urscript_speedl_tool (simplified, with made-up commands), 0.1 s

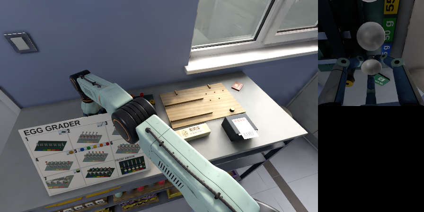R -327 646 482, -5 100 -5, -36 -7 -93, 18, tips 0 -17 146, 15 9 146, -14 8 146. Base. Head -15 48. Camera 704, 0 74 67, 100 0 0

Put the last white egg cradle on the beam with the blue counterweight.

speedl(in_tool([-0.003, 0.004, -0.075, 0.00, 0.00, 0.00]), a=5)
rq_move(172)
set_thumb([0.000, -0.025, -0.001])
set_index([0.028, 0.004, -0.001])
set_middle([-0.028, 0.014, -0.001])
set_base([0.000, 0.000, 0.00])
set_head([0.00, 0.00])
